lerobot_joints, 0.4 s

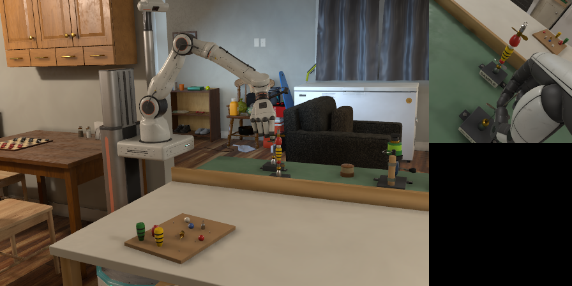R joints -10 26 97 -64 62 96, 708 -9 130, 15 4 -99, 32 -95 1, 0, tips 23 56 152, 27 75 154, 9 63 96, -14 59 86, -30 57 78. Torso joints 522. Base. Camera 1386 -1784 535, -47 86 -21, 88 47 -3
{"j1.pos": -10.3, "j2.pos": 26.0, "j3.pos": 96.9, "j4.pos": -63.8, "j5.pos": 61.9, "j6.pos": 96.1, "grip.pos": 0, "thumb_x.pos": 23.1, "thumb_y.pos": 55.9, "thumb_z.pos": 151.9, "index_x.pos": 26.8, "index_y.pos": 74.6, "index_z.pos": 154.3, "middle_x.pos": 9.4, "middle_y.pos": 62.6, "middle_z.pos": 96.3, "ring_x.pos": -13.9, "ring_y.pos": 58.9, "ring_z.pos": 85.7, "little_x.pos": -30.2, "little_y.pos": 57.0, "little_z.pos": 77.6, "t1.pos": 521.7, "forward.pos": 0.0, "left.pos": 0.0, "turn_left.pos": 0.0}

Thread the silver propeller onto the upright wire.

{"j1.pos": -9.2, "j2.pos": 24.7, "j3.pos": 108.9, "j4.pos": -74.1, "j5.pos": 43.9, "j6.pos": 123.9, "grip.pos": 0, "thumb_x.pos": 24.7, "thumb_y.pos": 57.2, "thumb_z.pos": 153.3, "index_x.pos": 26.8, "index_y.pos": 73.9, "index_z.pos": 155.3, "middle_x.pos": 9.4, "middle_y.pos": 62.8, "middle_z.pos": 96.0, "ring_x.pos": -14.1, "ring_y.pos": 58.7, "ring_z.pos": 84.9, "little_x.pos": -30.0, "little_y.pos": 57.0, "little_z.pos": 77.0, "t1.pos": 521.0, "forward.pos": 0.0, "left.pos": -0.3, "turn_left.pos": 0.0}
